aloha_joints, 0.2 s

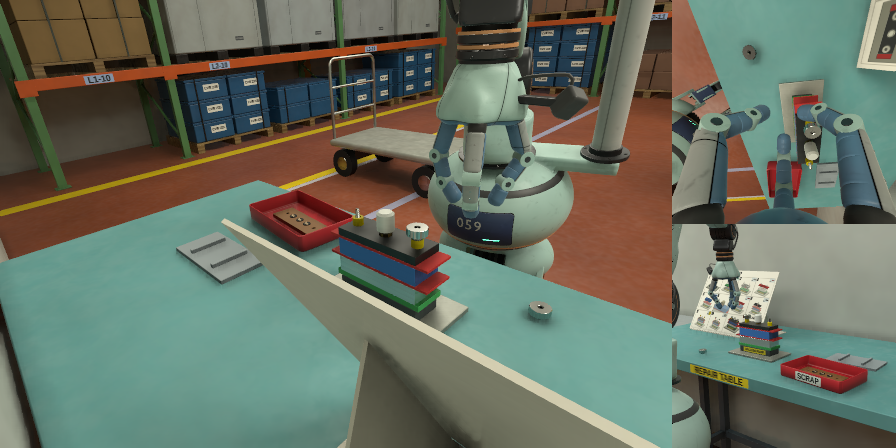R joints -12 13 101 -3 57 63, 444 91 174, 0 -1 -100, 65 -76 1, 37, tips 0 -27 146, 23 13 147, -23 13 146. Torso joints 227. Base. Camera 898 211 357, -74 -52 -42, -55 83 -7
[-0.209, 0.221, 1.761, -0.055, 0.991, 1.096, 0.26, 0.000, -0.027, 0.146, 0.023, 0.013, 0.147, -0.023, 0.013, 0.146, 0.227, 0.000, 0.000, 0.000]

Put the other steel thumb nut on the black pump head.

[-0.254, 0.220, 1.781, -0.057, 0.981, 0.724, 0.28, 0.000, -0.028, 0.147, 0.025, 0.014, 0.147, -0.025, 0.014, 0.147, 0.227, 0.000, 0.000, 0.000]
